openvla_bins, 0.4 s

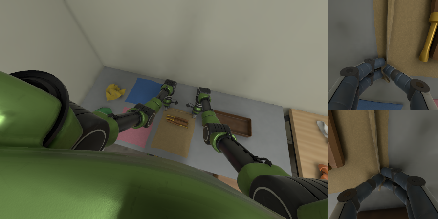R 244 42 993, 0 41 91, 30 -87 39, 0, tips 0 -7 146, 12 5 147, -12 6 148. L 22 -17 1020, 0 41 91, -30 87 -39, 0, tips 0 7 146, 12 -5 147, -12 -6 147. Base. Head 18 66. Camera 1741, 0 -41 -91

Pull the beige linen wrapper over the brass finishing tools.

127 127 124 138 131 126 0 128 128 128 128 128 128 128 128 128 128 127 124 139 131 127 0 128 128 128 128 128 128 128 128 128 128 128 128 128 128
